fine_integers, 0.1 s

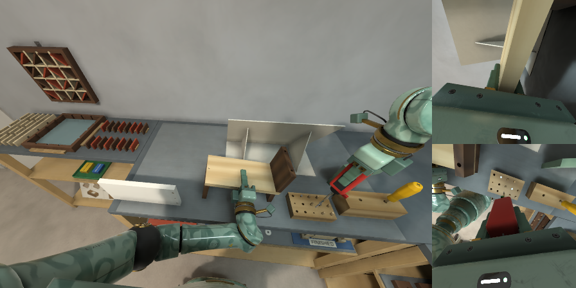R 382 -333 271, 1 1 -100, 49 -87 0, 42. L 475 -69 108, 100 3 1, 0 16 -99, 18. Base. Head 5 46. Camera 130 6 627, 70 6 -72, 8 -100 0
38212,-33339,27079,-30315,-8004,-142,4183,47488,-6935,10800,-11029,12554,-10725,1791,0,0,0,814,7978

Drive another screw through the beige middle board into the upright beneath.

38498,-33315,27667,-30322,-8007,-155,3152,47471,-6894,10890,-10876,12550,-10631,0,6,12,6,809,7978
